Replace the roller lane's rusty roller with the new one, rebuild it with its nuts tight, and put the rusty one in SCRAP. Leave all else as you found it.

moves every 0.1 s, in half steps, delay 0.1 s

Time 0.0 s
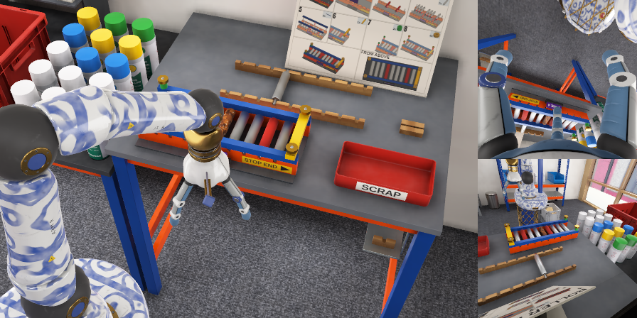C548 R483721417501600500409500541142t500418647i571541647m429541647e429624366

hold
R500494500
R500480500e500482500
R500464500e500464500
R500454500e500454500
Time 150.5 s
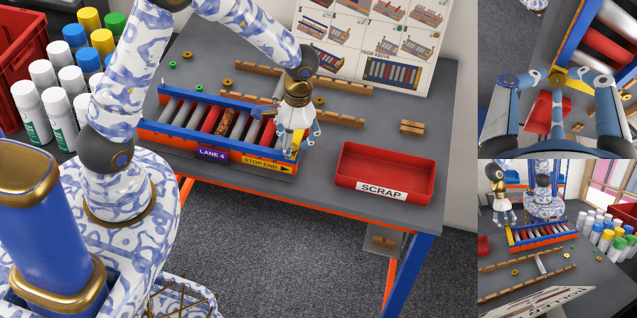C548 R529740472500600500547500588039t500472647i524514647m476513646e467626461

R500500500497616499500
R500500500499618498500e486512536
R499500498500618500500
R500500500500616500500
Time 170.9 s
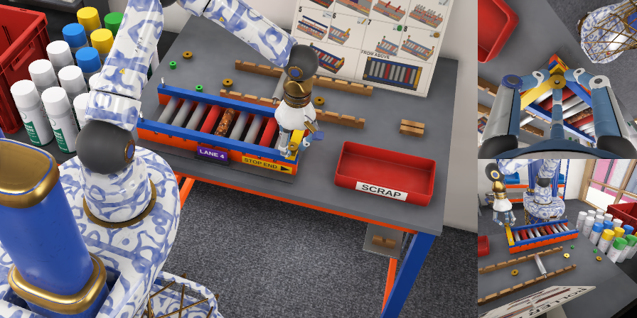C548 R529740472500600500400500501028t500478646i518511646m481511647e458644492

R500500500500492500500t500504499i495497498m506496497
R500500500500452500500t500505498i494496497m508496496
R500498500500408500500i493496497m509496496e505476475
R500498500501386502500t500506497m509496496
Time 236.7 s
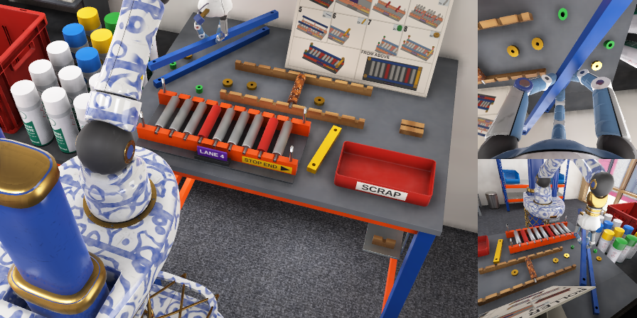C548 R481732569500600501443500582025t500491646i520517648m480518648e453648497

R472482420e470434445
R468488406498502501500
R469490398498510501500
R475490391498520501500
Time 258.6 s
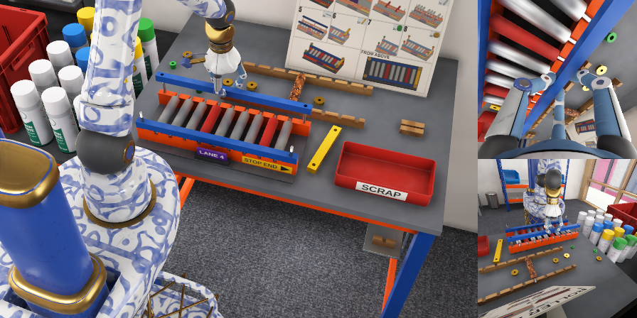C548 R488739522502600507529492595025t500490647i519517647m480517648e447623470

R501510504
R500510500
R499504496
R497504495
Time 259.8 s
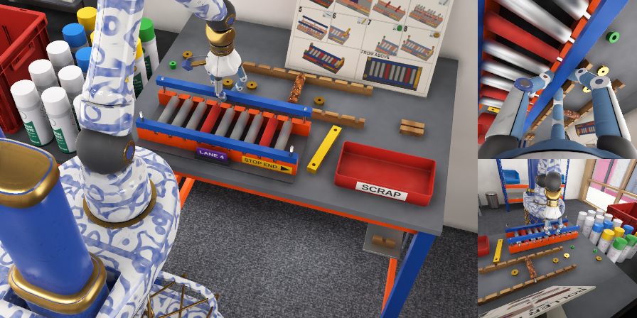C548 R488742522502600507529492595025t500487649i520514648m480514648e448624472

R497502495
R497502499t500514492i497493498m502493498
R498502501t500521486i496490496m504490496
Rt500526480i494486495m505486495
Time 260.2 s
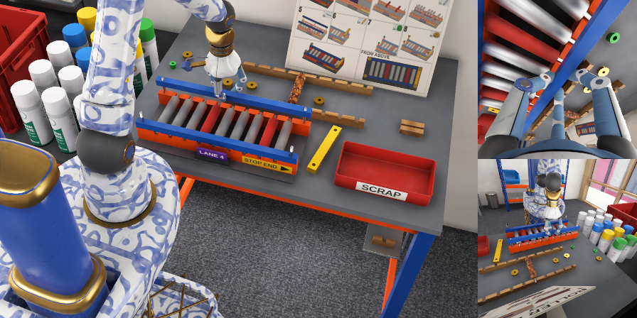C548 R488742522502600507529492595026t500487649i520516648m480515648e448624472

R500498500t500531475i493481493m507482493
Rt500535471i492476491m508477491
R500498500t500536472i491471489m510473489
hold
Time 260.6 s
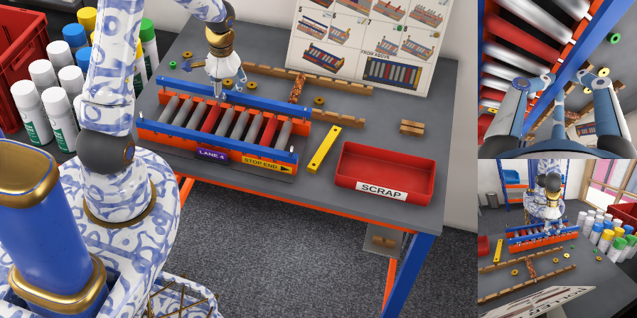C548 R488742522502600507529492595025t500489646i519516647m480516647e448624472

hold
Ri498492499m502493499
Ri497487498m504488498
Ri496481496m505482496
Ri495472493m507473493
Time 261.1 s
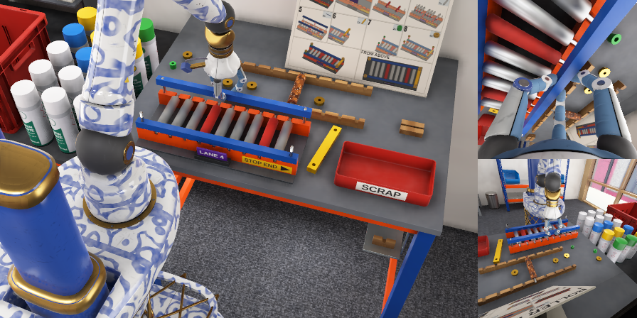C548 R487743521502600507529492595026t500492645i520520648m480519648e448624472

Ri491469490m510469490
Ri488468488m513467488
hold
R499500503
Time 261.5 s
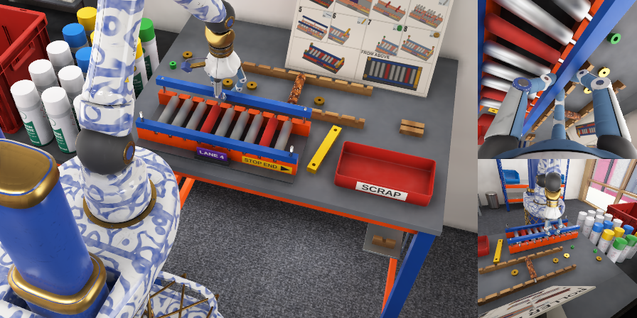C548 R487742522502600507529492595025t500490645i519517648m481517648e448624472

R498504501
R500508500
R500510500
R499510498
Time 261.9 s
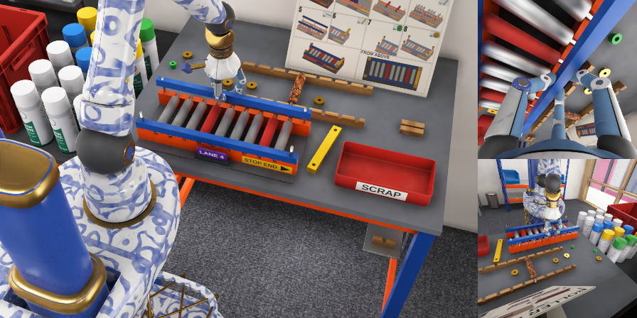C548 R488743522503600507529492595025t500490645i519517648m481516649e448624472

R499510498
R500512500
R500512500
R500510500
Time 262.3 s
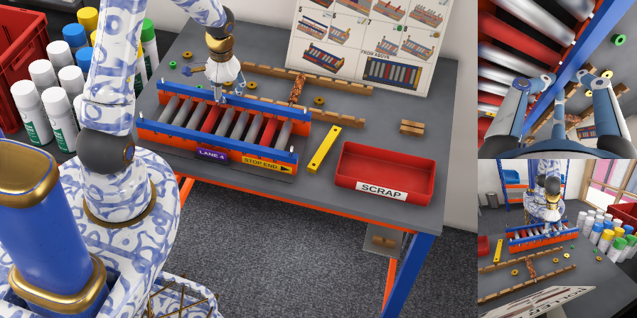C548 R488746522503600507529492595025t500490645i519517648m481516649e449625473

R499510498
R499512498
R500512500
R500510500
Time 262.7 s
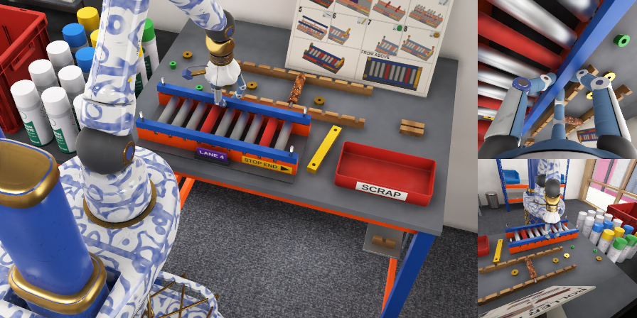C548 R488749522502600508529492595025t500490645i519517648m481517649e450626475

R499508498
R500498500
R500498500
hold
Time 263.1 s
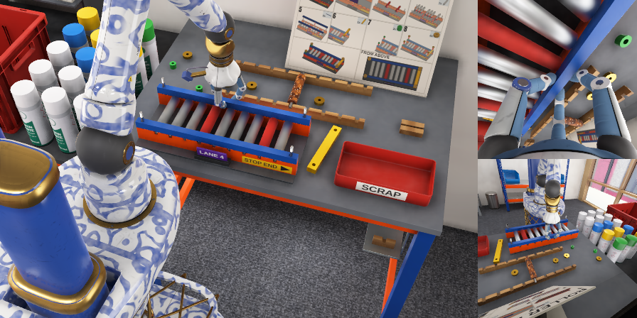C548 R488750522503600507529492595025t500490646i519517648m481516649e450627475

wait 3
Rt500534474i498495498m502495498
R500500500t500518489i499497499m501497499
Rt500499500i500499500m500499500
R503498508t500496501i501497500m499497500
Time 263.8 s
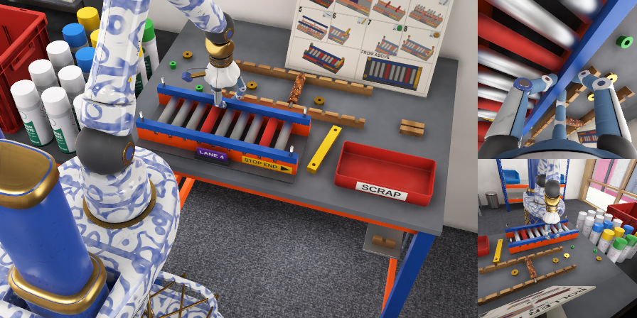C548 R487750521502600507529492595027t500492645i520521648m480520649e450627475

R503498508t500497500i502497500
R502500506t500499500i502499500m498499500
R502500506t500498499i503501500m497501500
Rt500487499i507501499m493501499
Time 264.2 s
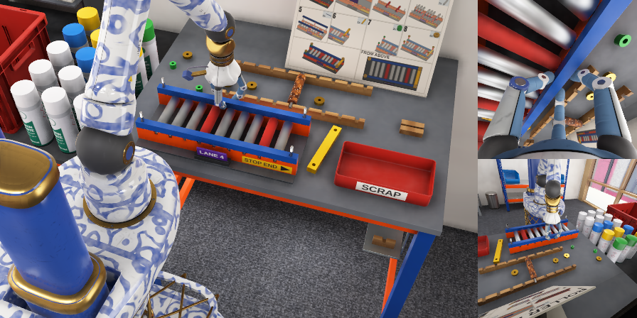C548 R488750522502600507529492595031t500485646i521518648m479518649e450627476

Rt500480499i511502499m490502498
Rt500480500i510501499m491501499
Rt500491501i505500499m495500499
R500494500i501499500m499499500
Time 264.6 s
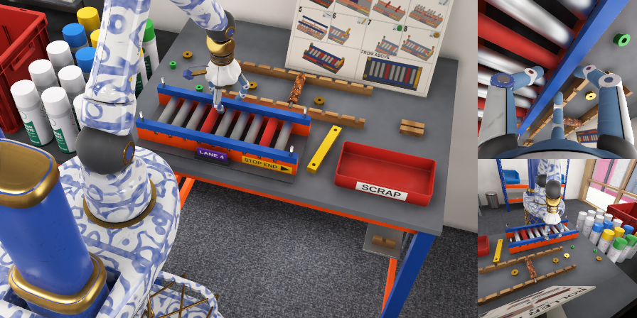C548 R488750523502600507529492595057t500464646i532520647m469519647e450627476

R500476500i498498500
R502454499500502500500m501499500
R508444494498512501500
R518446490498522501500
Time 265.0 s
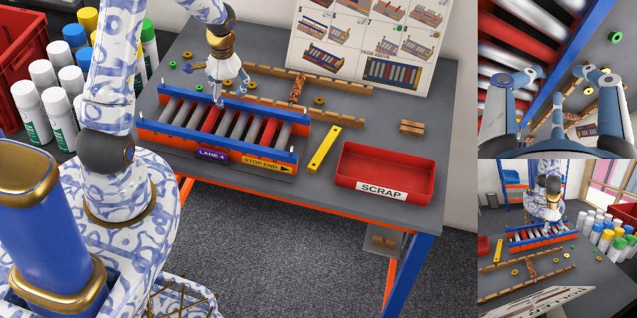C548 R488745523503600508529492595055t500465647i531518647m469518647e449625473

R533454485498530501500
R546466479498538501500
R562480470498546501500
R575490464497552502500
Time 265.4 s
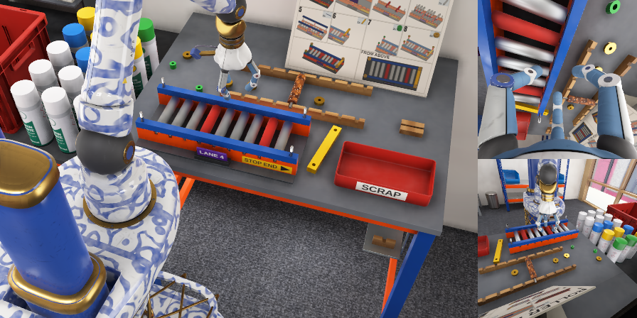C548 R496734519503600506553493585054t500465647i530518647m470518647e448623469

R588496455497560502500
R597500451497566502500
R602502451497568502500
R603502449498570501500
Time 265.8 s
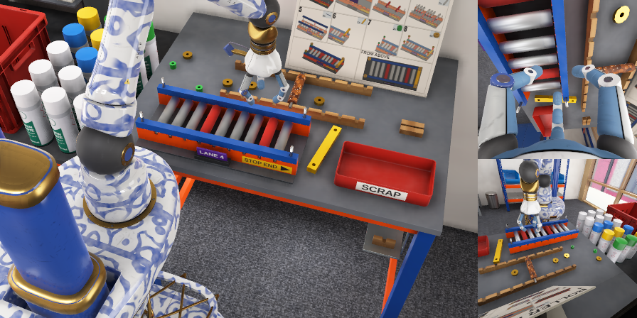C548 R515733509503600502585497553054t500465647i530518647m470518647e454626472

R601500449498570501500
R601500449498570501500
R591504456498560501500
R575508461500550500500
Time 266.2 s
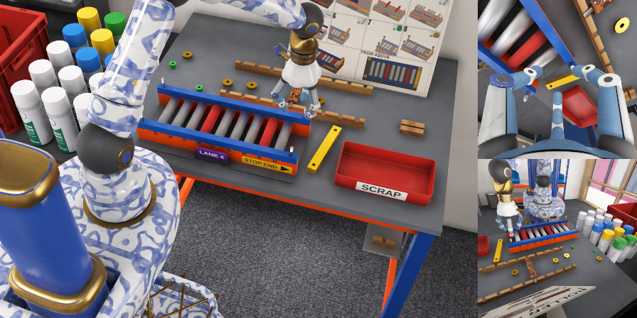C548 R537734499501600500600499504054t500465647i530518647m470518647e466633476

R559516470500544500500
R551526475500540500500
R538540481500538500500
R529550485500538500500
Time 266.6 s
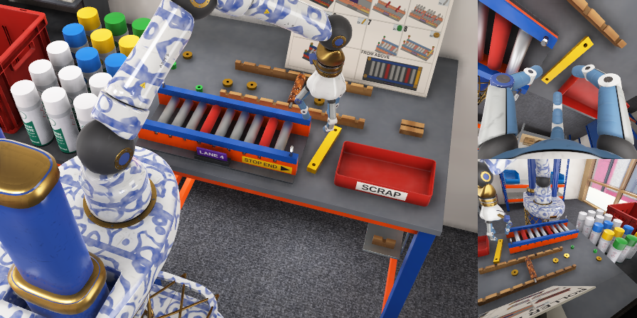C548 R548737493500600499597500476054t500465647i530518647m470518647e476641478

R518554490502528499500
R510554493502518499500
R505538497e511522512
R502522499
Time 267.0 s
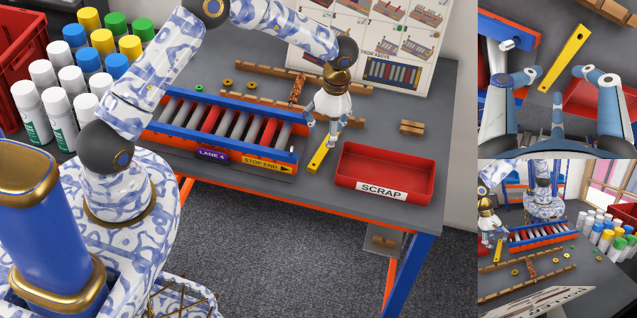C548 R553748491499600500590501456054t500465647i530518647m470518647e482649480

R500510500500500500500
hold
hold
hold
hold
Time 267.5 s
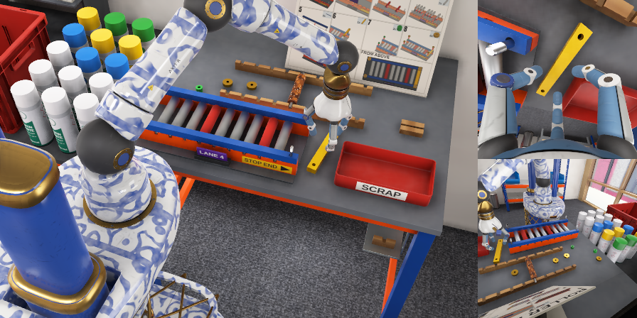C548 R553751491499600500589501455054t500465647i530518647m470518647e482651481

R503518501499502498500
R507536500501504497500
R506540498501504497500
R503532498
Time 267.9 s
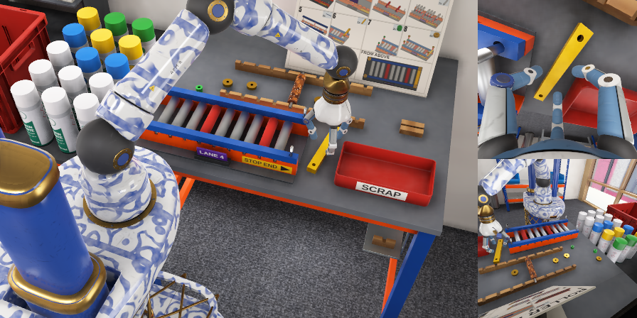C548 R554756491500600500588500453054t500465647i530518647m470518647e483653482

R500522500500502500500
R500516500
R500508500
R500502500
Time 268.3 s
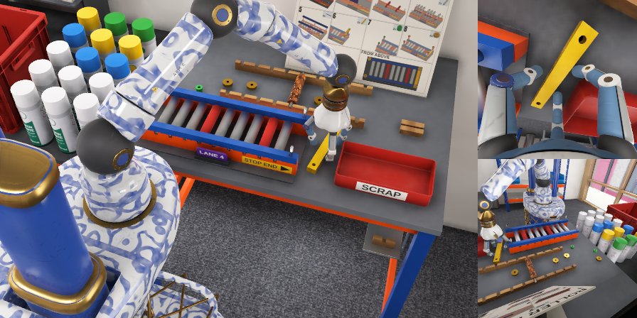C548 R554761491500600500588500452054t500465647i530518647m470518647e485656483

R500500500
hold
Rt500510500i491495500m509495500
Rt500522501i490494500m511493500
Rt500523500
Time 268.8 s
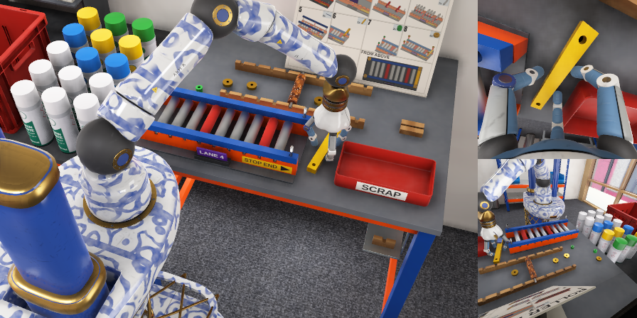C548 R554761491500600500588500452044t500471647i526515647m474516647e485656483

Rt500519498
Rt500528492i494494498m506494498
Rt500531489i491488496m508489496
Rt500534484i489482494m510483493
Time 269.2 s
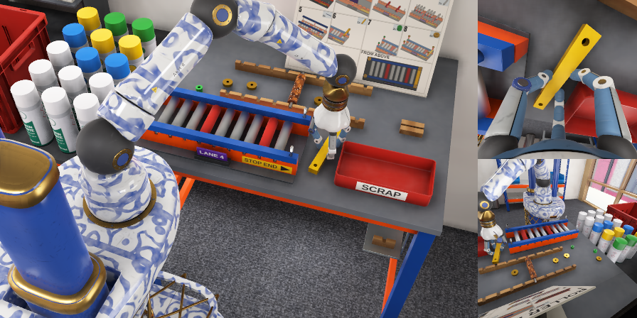C548 R554761491500600500588500452033t500485650i522519648m478519648e485656483

Rt500539474i487474490m512475489
Rt500541468i486469487m513469487
Rm515467485
hold
hold
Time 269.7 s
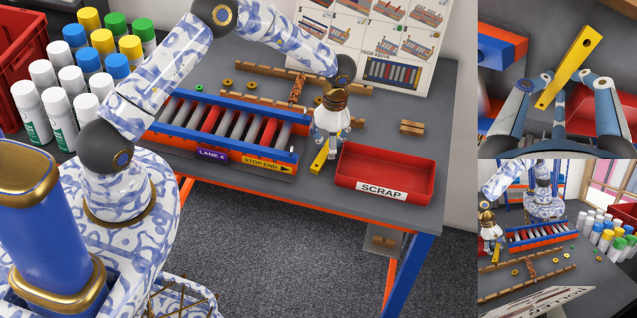C548 R554761491500600500588500452032t500486650i522519648m478519647e485656483

R497480499500498500500
R492456498500496500500
R478432496501490502500
R463418496501486504500
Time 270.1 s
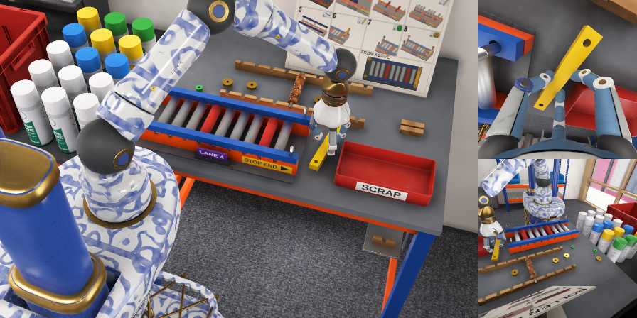C548 R553755490500600501589500454032t500486650i522519648m478519647e484653482

R455410494502482506500
R451410492502480506500
R455422494502484506500
R463442496500488507500
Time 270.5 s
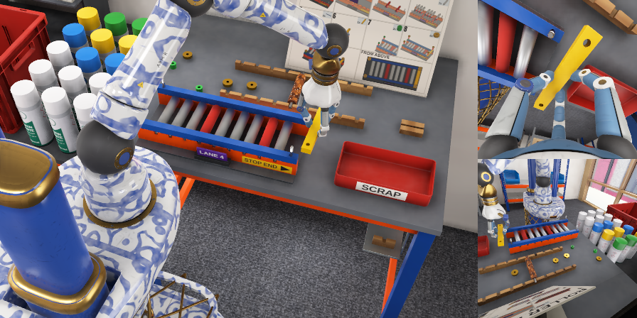C548 R545739489498600502594503465032t500486650i522519648m478519647e475639477

R477474498
R489502498499496503500
R496514498
R499514498
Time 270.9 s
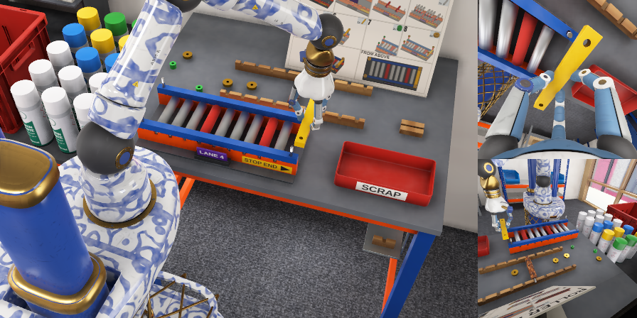C548 R539733489495600502595506471032t500486650i522519648m478519647e470634474

R500510500
hold
hold
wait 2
R487496502499500498500
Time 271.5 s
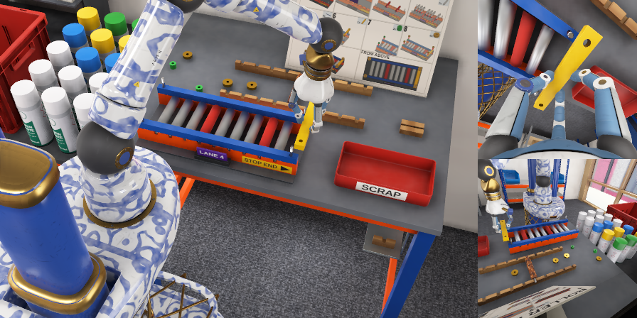C548 R539734488494600502595506471032t500486650i522519648m478519647e471635474

R473494504501500497500
R473496504501500497500
R484500501
R494506502
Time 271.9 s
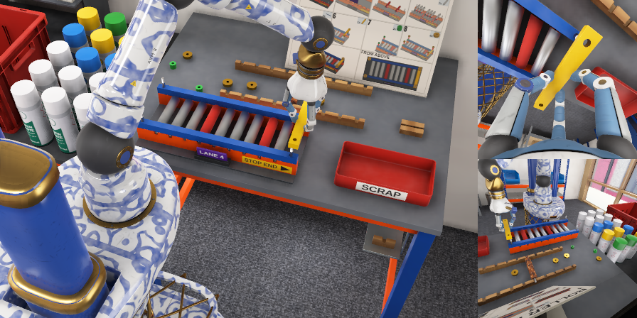C548 R536734489496600502596505471032t500486650i522519648m478519647e468633474

R497508502
hold
R500500500
hold
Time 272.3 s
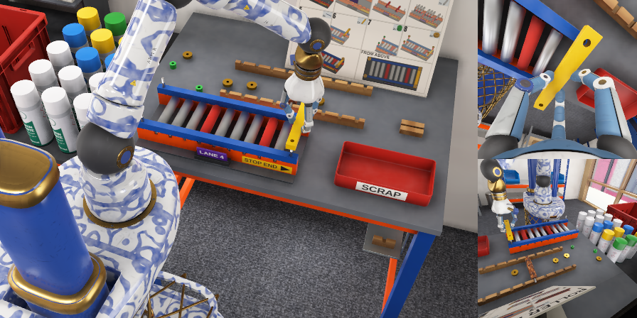C548 R534735489496600502596504471032t500486650i522519648m478519647e467633474

hold
R500500500
R500504500
R500506500
R500506500
R500506500
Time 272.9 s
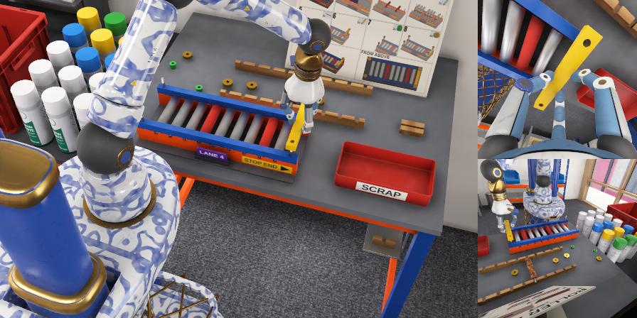C548 R534736489496600502596504471032t500486650i522519648m478519647e468633474

R500508500
R500508500
R499510498
R499510498
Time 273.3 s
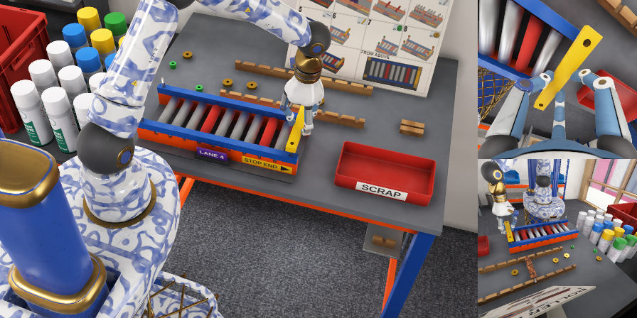C548 R534738489496600502596505471032t500486650i522519648m478519647e468633475

R500510500
R501508502
hold
R498502501
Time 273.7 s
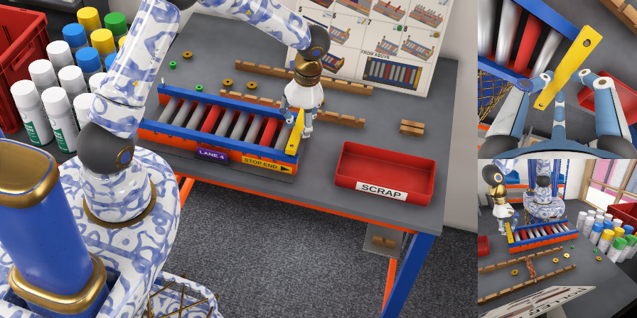C548 R534740489496600502596505471032t500486650i522519648m478519647e469634475

R497502499501500497500
R499502498
R501500497500500500500
R503502498
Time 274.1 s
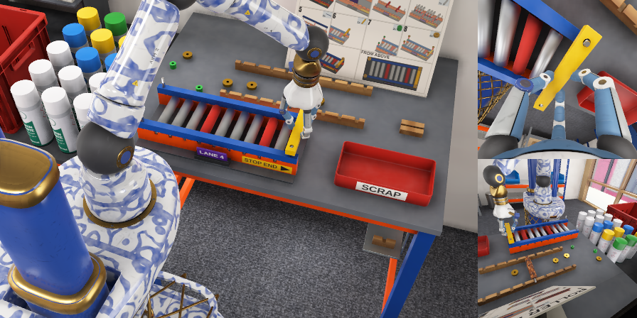C548 R534740489497600502596503471032t500486650i522519648m478519647e468634475

R503502501
hold
R498500501
R498502501
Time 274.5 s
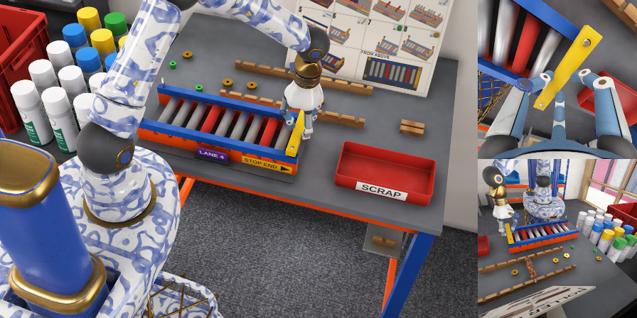C548 R535741489496600502596504471032t500486650i522519648m478519647e469635475

R500506500
R499508498
R499510498
R500510500
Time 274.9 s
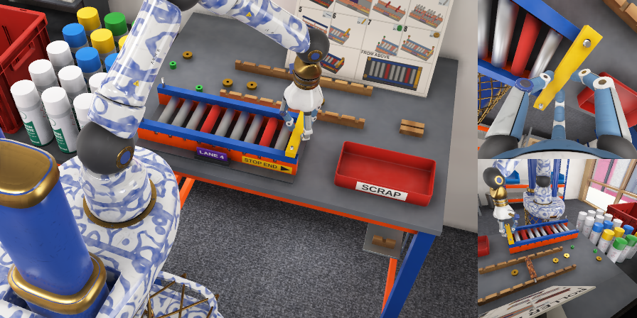C548 R534742489496600502596504471032t500486650i522519648m478519647e469635476

R500510500
R500508500
hold
hold
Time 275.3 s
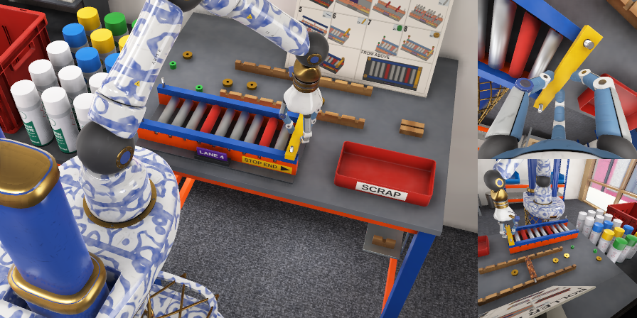C548 R534744489496600502596504471031t500486650i522519648m478519647e470636476

Rt500504498i489488495m501496500
R502502499t500501500i499500500m501500500
Rt500500499i501501500m499500500
R503502501t500501499i503501500m499501500
R504502499t500500499i503501500m498501500
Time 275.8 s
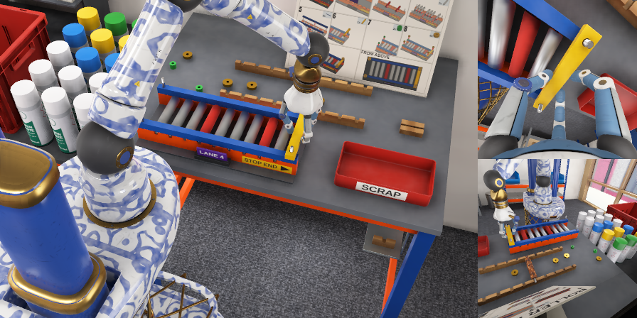C548 R535744489496600502596504471035t500483650i521520648m478520647e470636476

R506502498t500499499i504501500m497501500
Rt500491497i508501499m492501499
Rt500482495i511502499m488502499
Rt500480495i512502499m487503499
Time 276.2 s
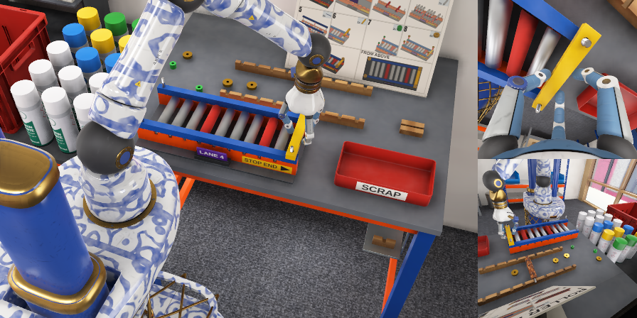C548 R535744489496600502596504471046t500477648i528521647m473521647e471636476

Rt500490499i507500500m492501500
R500496500t500503501i497496500m503496500
R500478500t500510501i490493500m510493500
R498460501t500504501i490493500m510493500
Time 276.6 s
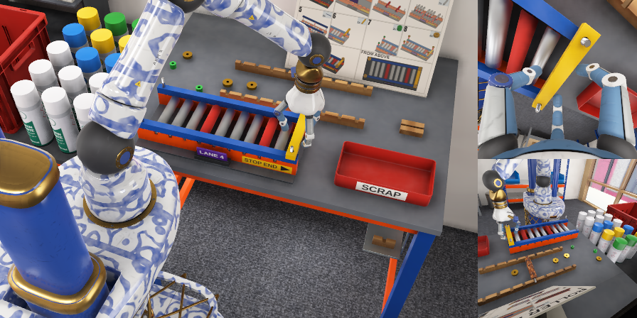C548 R536744489496600502596504471063t500464646i535521647m464521647e471636476

R490460507t500504500i496497500m505497500
R482470517500502500500i496498500m505497500e475488505
R466482535500506500500t500510497i489494496m511494496e466490514
R448490555500510500500t500501500i498499500m502499500e457490515
